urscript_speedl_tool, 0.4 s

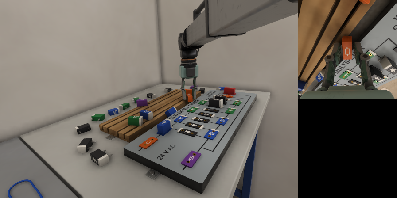R 159 216 697, 0 100 -1, 100 0 -3, 30. Base. Camera 256, -3 30 95, 100 9 0

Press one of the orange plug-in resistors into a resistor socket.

speedl(in_tool([0.000, 0.000, 0.000, 0.00, 0.00, 0.00]), a=5)
rq_move(255)
set_base([0.000, 0.000, 0.000])
